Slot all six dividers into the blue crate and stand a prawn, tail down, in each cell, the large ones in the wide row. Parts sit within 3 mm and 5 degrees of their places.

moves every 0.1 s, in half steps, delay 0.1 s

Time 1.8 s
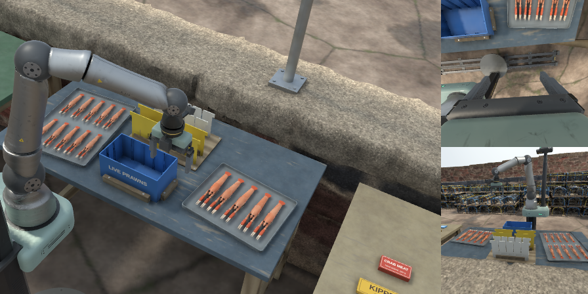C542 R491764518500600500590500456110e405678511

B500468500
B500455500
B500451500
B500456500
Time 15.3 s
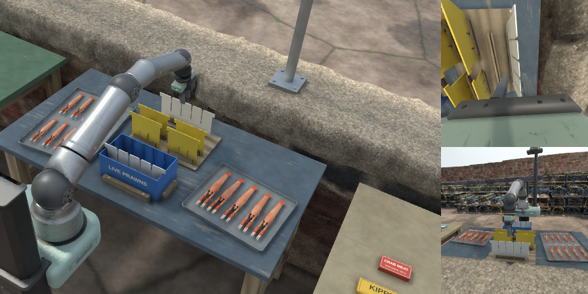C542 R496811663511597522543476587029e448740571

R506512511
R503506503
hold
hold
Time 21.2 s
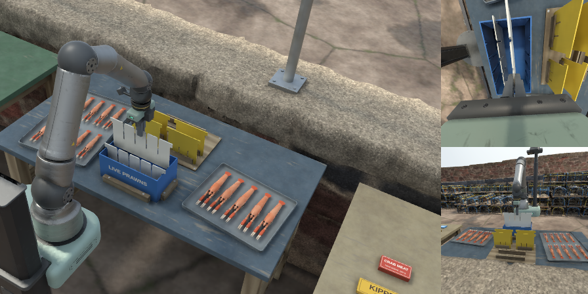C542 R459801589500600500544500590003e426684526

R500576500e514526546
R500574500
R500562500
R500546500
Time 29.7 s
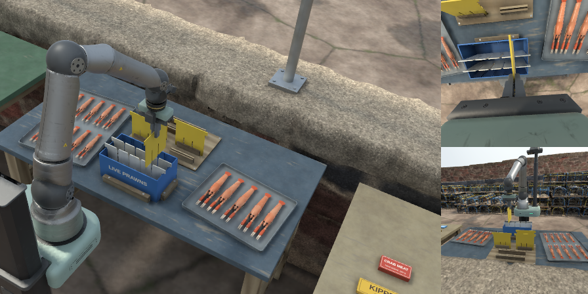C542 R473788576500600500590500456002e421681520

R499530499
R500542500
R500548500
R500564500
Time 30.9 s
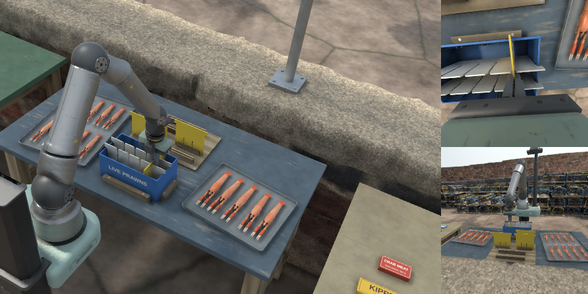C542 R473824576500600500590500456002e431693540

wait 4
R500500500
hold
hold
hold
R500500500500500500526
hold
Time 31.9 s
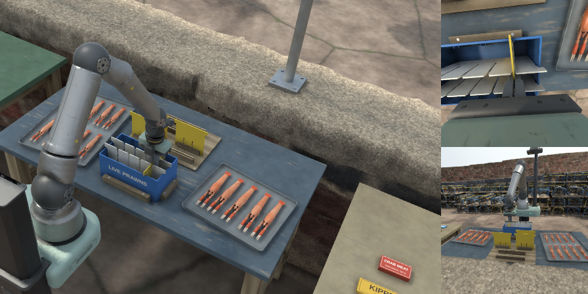C542 R473825576500600500590500456002e431693541

hold
hold
hold
hold
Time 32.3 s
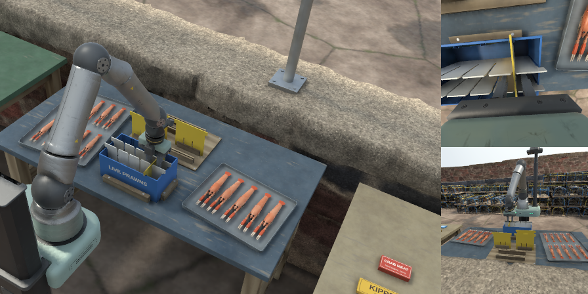C542 R473825576500600500590500456028e431693541

hold
R500476500
R499452501500502500500
R499438504500510500500
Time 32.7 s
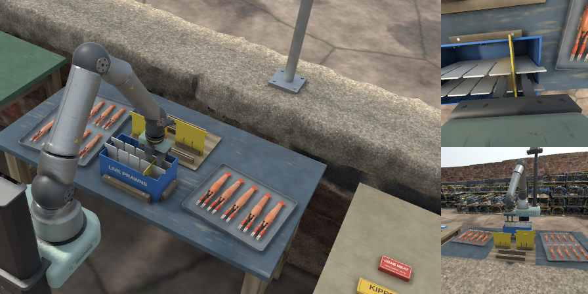C542 R473823576500600500590500456028e431692540

R497436511500520500500
R493444521500530500500
R491454530500534500500
R489464540500536500500
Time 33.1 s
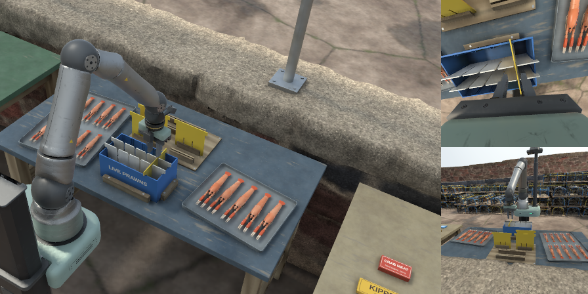C542 R472809578500600501582500443028e425687534

R488470547500538500500
R485478550499536501500
R485486553500536500500
R485492555500536500500
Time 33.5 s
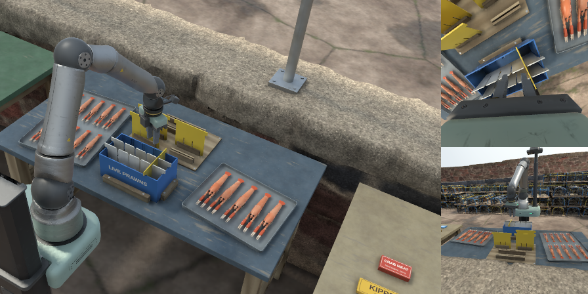C542 R469802588500600500564500423028e420688536

R484496554500536500500
R484498554500536500500
R484500554500536500500
R485504555500538500500
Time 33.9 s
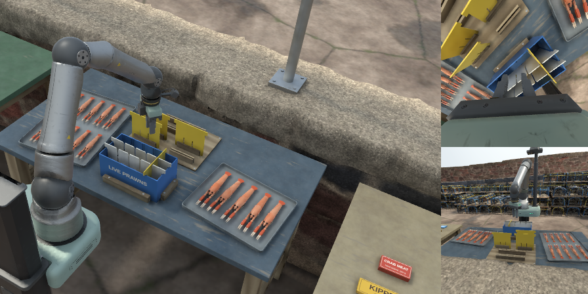C542 R466801600500600500540500408028e417692543

R487508554500538500500
R485510553500536500500
R485510553503536500500
R484514554503536500500
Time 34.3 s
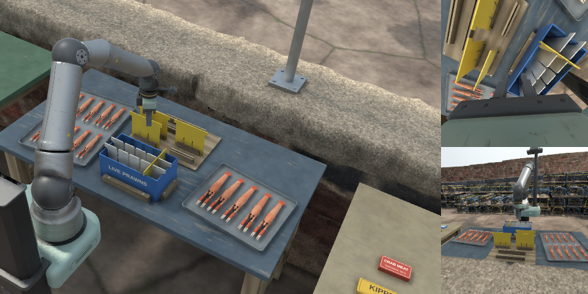C542 R463802612500600499512499401028e414698551

R485516553500536500500e481538540
R485518553500536500500
R485520553500536500500
R487522548500536500500
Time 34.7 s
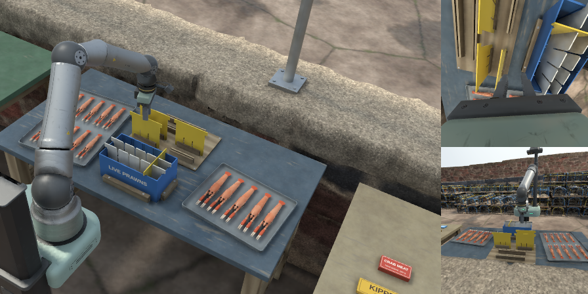C542 R459806624500600500484500401028e410706560

R487526546500534500500
R489530540501528499500
R492530531501520499500
R496522518501510501500
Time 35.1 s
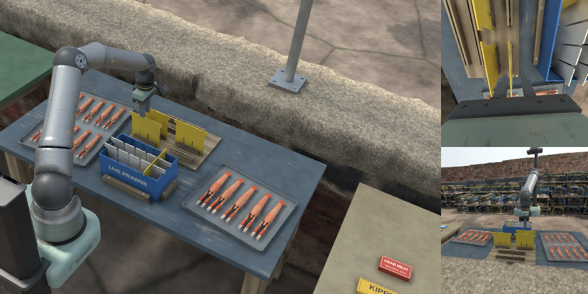C542 R456811634500600500460500408028e408715567

R499514507
R500506500500500500500
hold
hold
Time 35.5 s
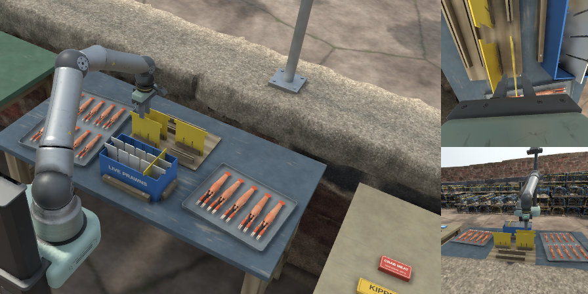C542 R456815636500600500455500410028e409718569

hold
hold
R500524500
R500544500
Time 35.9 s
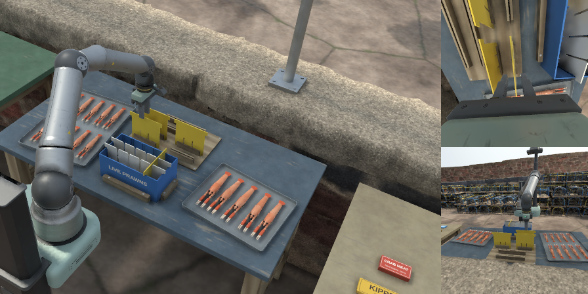C542 R456815636500600500456500410028e408718569

R499544501
R500532500
R500516500
R500506500
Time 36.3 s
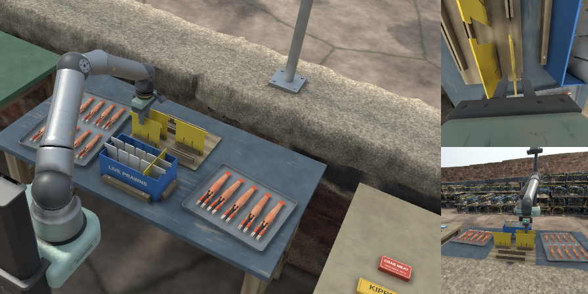C542 R456824636500600500456500410028e409722572

hold
R500500500500500500472
hold
hold
hold
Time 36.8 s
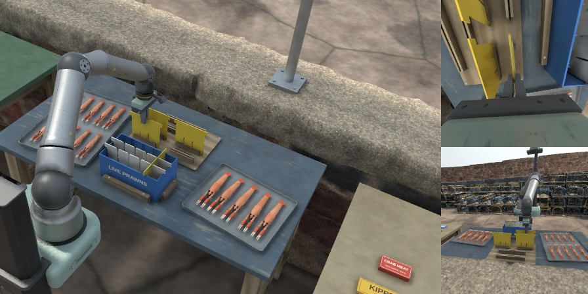C542 R456824637500600500456500410003e409723572

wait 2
R500480500
R500458500
R499444499500494500500
R499440496500486500500
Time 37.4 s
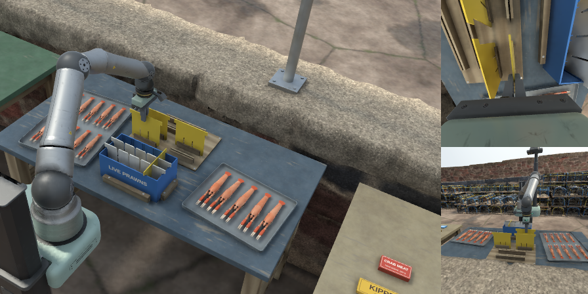C542 R456820636500600500456500410003e409720570

R497444492500476500500
R497448489500468500500
R495454485500464500500
R493456479500462500500
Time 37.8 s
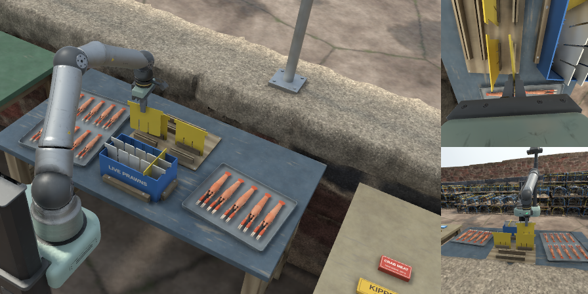C542 R455807635500600500472500404003e409713565

R490458476500462500500e492466470
R488460472499464501500
R488464469499464501500
R488466466500462500500
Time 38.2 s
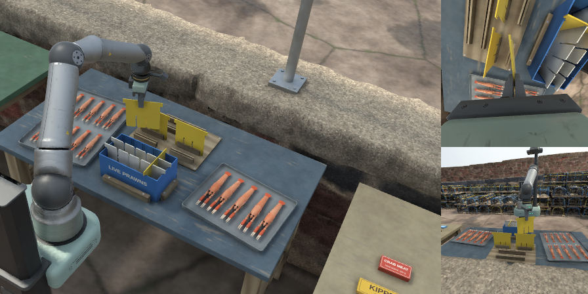C542 R453798630500600500500500400003e408705559

R485468463500462500500
R487472462499464499500
R485476461499464499500
R484476459500464500500
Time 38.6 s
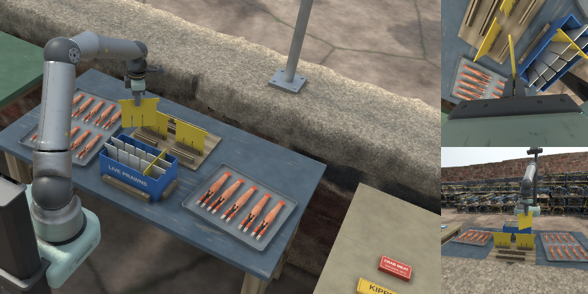C542 R450791622500600500528500404003e408697550

R485478458500464500500
R485482458499462501500
R484484456499462501500
R484486454500464500500
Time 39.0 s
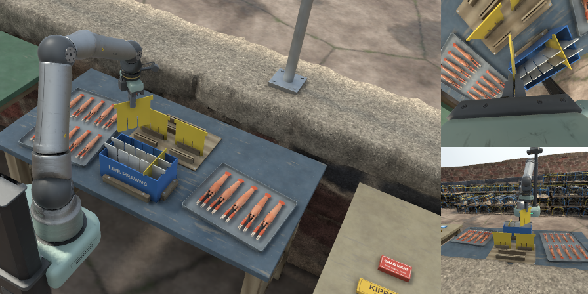C542 R447786613500600500555500416003e408690540

R482490452500464500500
R482494455500462500500
R482498455500464500500
R485502455499466499500
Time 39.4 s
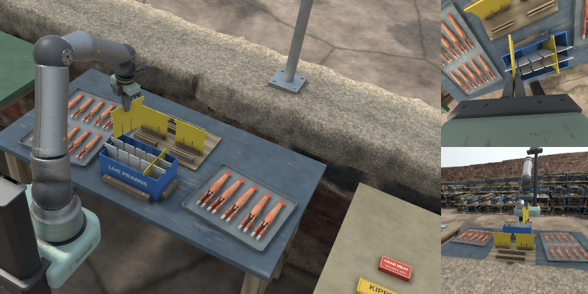C542 R443784602500600501576500435003e409684529

R485510461497470500500
R488518469499478501500
R493516482500488500500
R497512492
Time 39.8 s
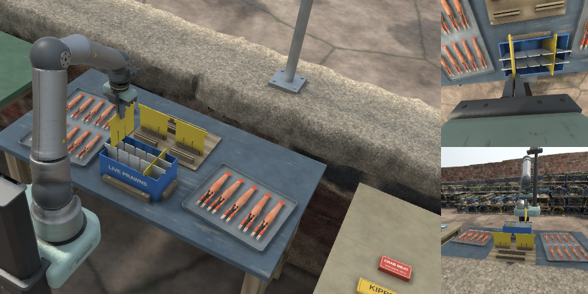C542 R440786594500600500589500454003e410681522

hold
hold
hold
hold
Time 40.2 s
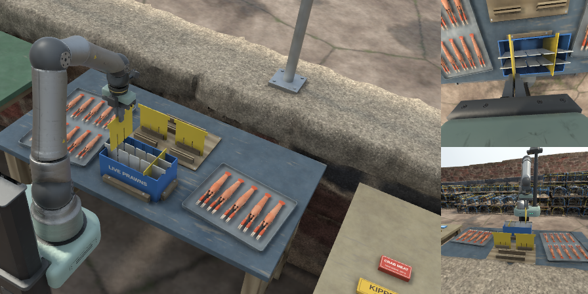C542 R439788593500600500589500455003e410681522

hold
R500514500
R500530500503500500500
R500540500
R500546500
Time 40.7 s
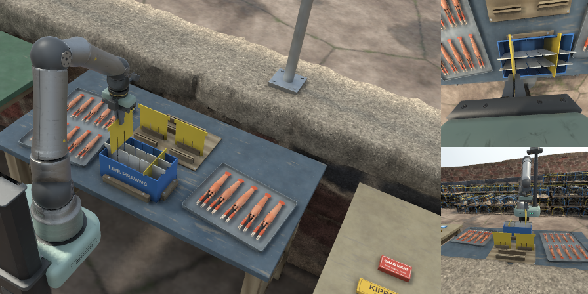C542 R439792593500600501589500455003e410682524

R500564500
R500580500
R500586500
R500586500e501532559
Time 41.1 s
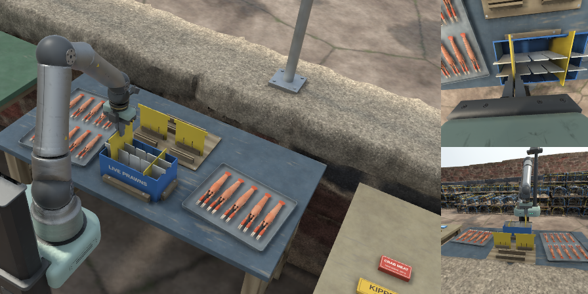C542 R439807593500600501589500455003e410685532

R500576500
R500562500
R500542500
R499526499
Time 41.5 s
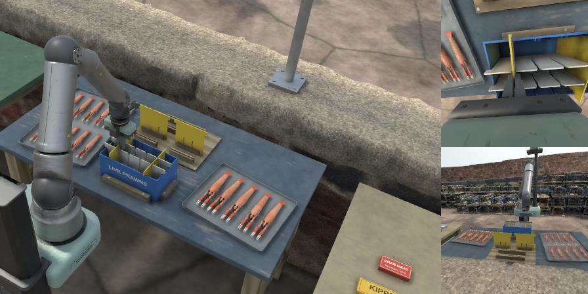C542 R439823593500600501589500455003e411692544

R499512499
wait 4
R500500500
hold
hold
hold
R500500500500500500526
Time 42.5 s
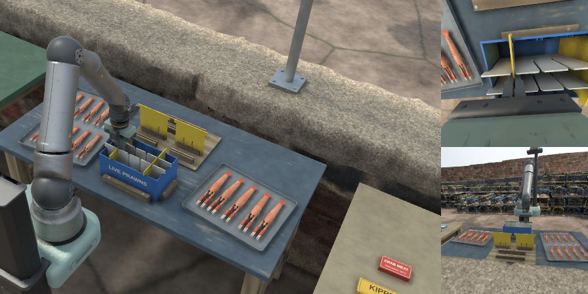C542 R439825593500600501589500455003e412694546

hold
hold
hold
hold
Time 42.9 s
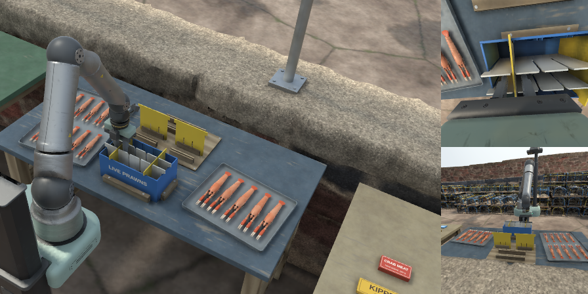C542 R439825593500600501589500455029e412694546

hold
hold
R500476500
R500452500500498500500
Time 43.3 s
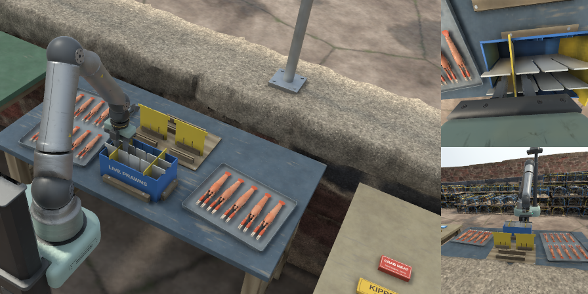C542 R439825593500600501589500455029e412693546

R501440504500490500500
R504438510499480499500
R509444520499472499500
R513452527500466500500
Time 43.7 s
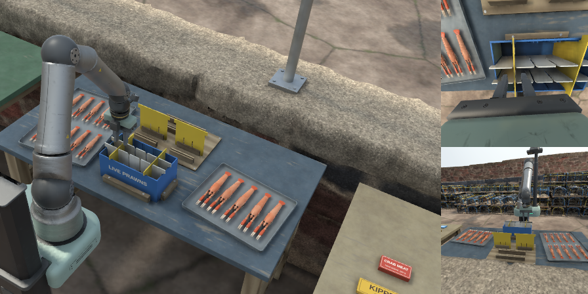C542 R440813594500600501593500462029e411688538

R518462536500464500500
R519470541500464500500
R521480545500462500500
R524486548500462500500
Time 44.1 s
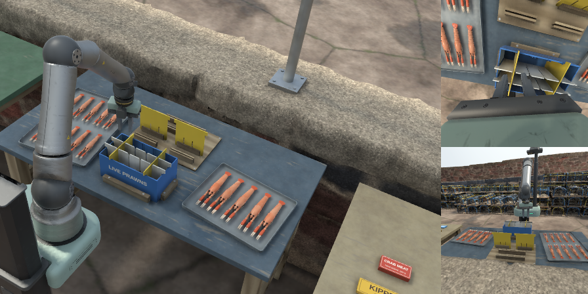C542 R443804601500600501599500488029e414688537

R524490550500464500500
R524494550500464500500
R524498550500464500500
R524500550500464500500
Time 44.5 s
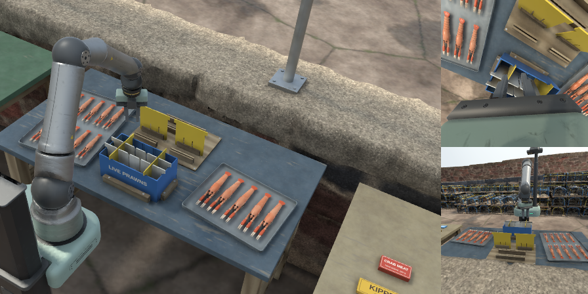C542 R448801612500600501599500517029e418692543

R524504550500464500500
R524506550500464500500
R524508550500464500500
R522512549500464500500
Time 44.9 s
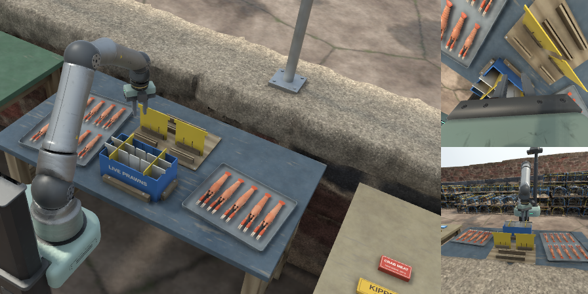C542 R454802623500600500590500544029e423699551

R524514548501464499500
R525514549501464499500e519540535
R522516549500464500500
R521520548500464500500
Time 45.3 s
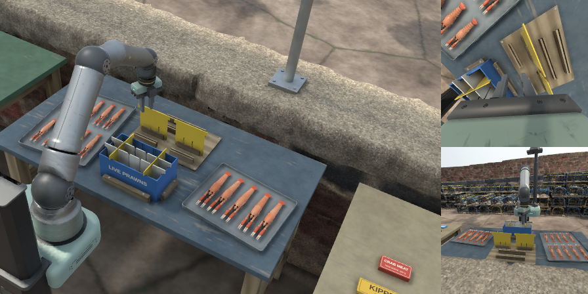C542 R459805634500600500574500567029e428707558

R521524545500464500500
R521526542500466500500
R519530538500472500500
R513530529503480500500
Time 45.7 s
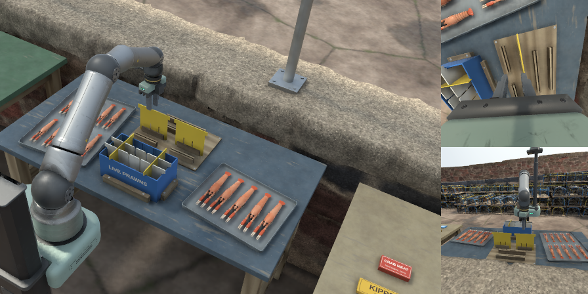C542 R463810644500600499553501585029e434718565

R507522518503488500500
R504512507
R501506501
hold
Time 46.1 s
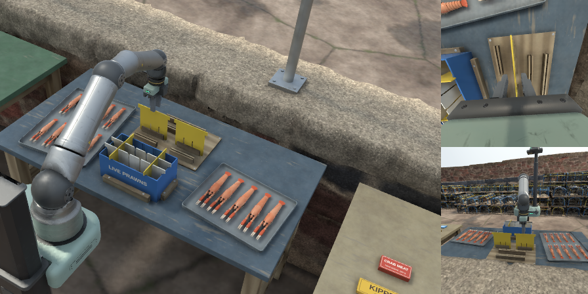C542 R465815648500600500544500590029e436725569

hold
hold
hold
R500522500
R499544501
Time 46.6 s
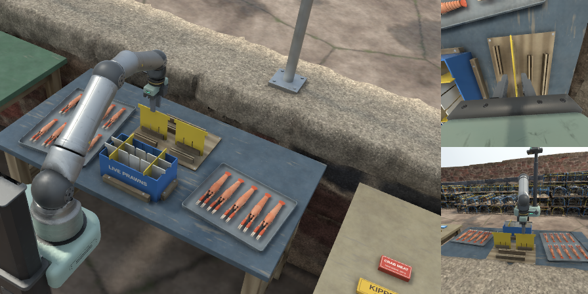C542 R465815649500600500544500590029e436725569

R499546501
R500532500
R499514499
hold
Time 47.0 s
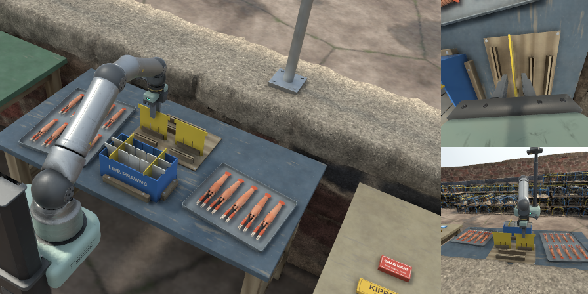C542 R465824649500600500545500590029e437729570

R500500500
R500500500500500500472
hold
R500500500
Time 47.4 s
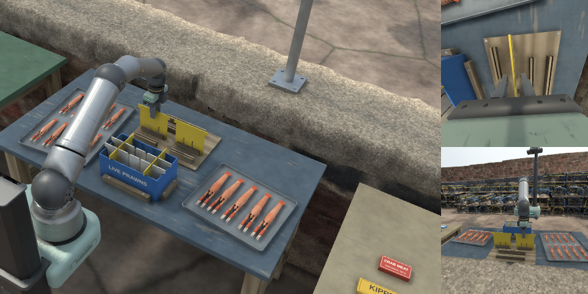C542 R465824649500600500545500590012e437729571

hold
hold
hold
R500480500
R500458500
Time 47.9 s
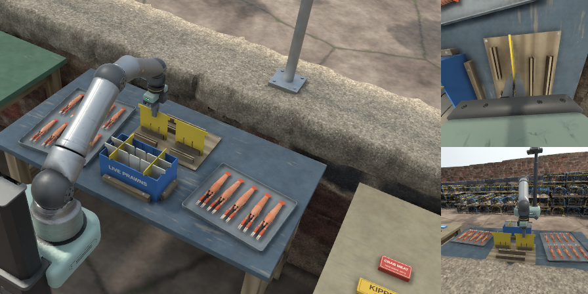C542 R465824649500600500545500590003e437729571

R499442496500506500500
R497438489500512500500
R494442477500522500500
R494450469500532500500
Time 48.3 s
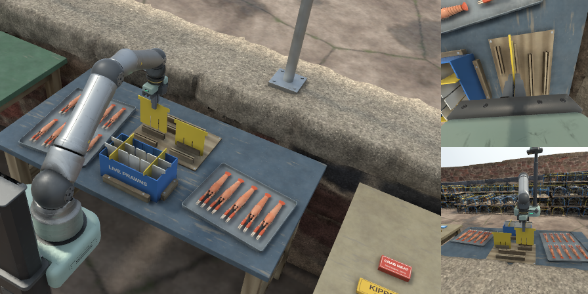C542 R465811647500600500550500586003e436722567

R492458465497538500500
R489462459497538500500
R488464455500538500500
R489466454500538500500
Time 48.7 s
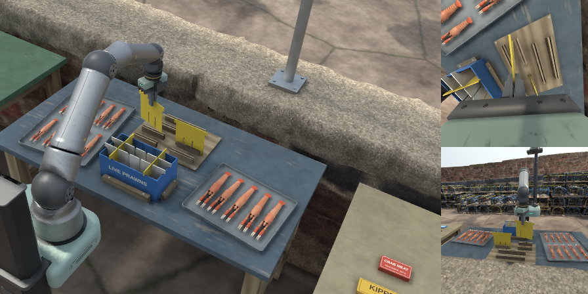C542 R463802639500600500573500569003e432712561

R491470452500536500500e471458467
R488472452500536500500e471458467
R486472448499538501500
R488476449499538501500
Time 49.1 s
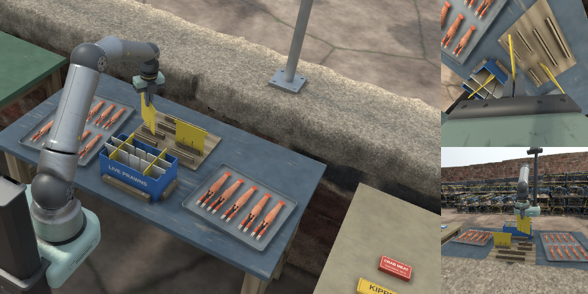C542 R460795628500600500589500545003e426702553

R489478448500538500500
R486478448500536500500
R488480446497536500500
R486482448497538500500
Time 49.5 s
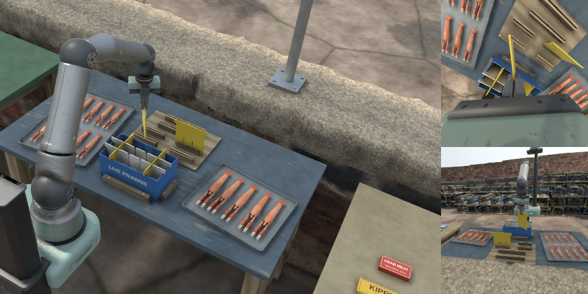C542 R457790616500600501598500518003e422693544

R486482445500538500500
R486484445500536500500
R488486446500536500500
R488490446500538500500
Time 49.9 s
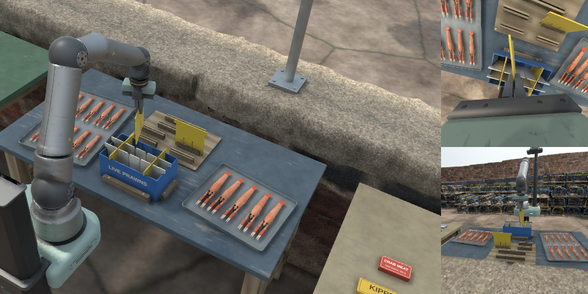C542 R455787604500600500599500489003e418687534

R486492442499538501500
R486496445499536501500
R489504451500528500500
R491510458499520499500
